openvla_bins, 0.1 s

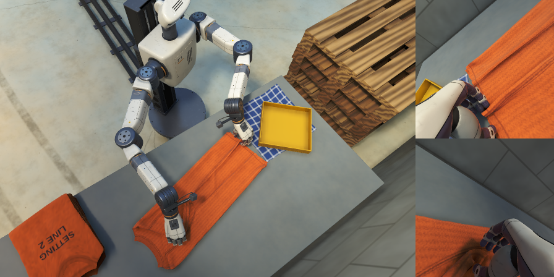R -115 405 1093, 1 49 87, 26 84 -48, 32, tips 15 23 124, 21 70 125, 4 70 125, -13 71 121, -28 73 109. L 158 4 1282, -8 33 94, -67 -72 20, 32, tips 15 -23 124, 21 -71 125, 4 -70 125, -13 -71 121, -28 -73 109. Base. Camera 2006, 2 -40 -91

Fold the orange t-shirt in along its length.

130 129 128 126 128 126 85 128 128 128 128 128 128 128 128 128 128 128 128 128 128 128 130 130 128 124 132 126 85 128 128 128 128 128 128 128 128 128 128 128 128 128 128 128 128 128 128
